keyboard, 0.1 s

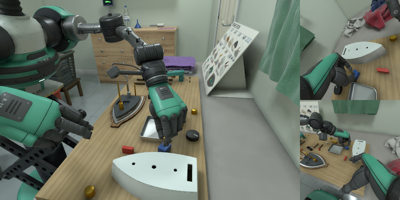R -193 210 292, -4 80 59, 96 20 -19, 96, tips 15 -9 124, 23 102 126, 7 103 125, -10 40 66, -21 39 60. L 23 301 344, 2 100 -6, -39 7 92, 7, tips 14 -31 125, 15 -62 125, 7 -44 68, -10 -42 61, -22 -40 56. Base. Camera 364, -2 48 88, 100 4 0

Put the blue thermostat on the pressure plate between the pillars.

L> e3 ring 0 0 2 little 1 1 1
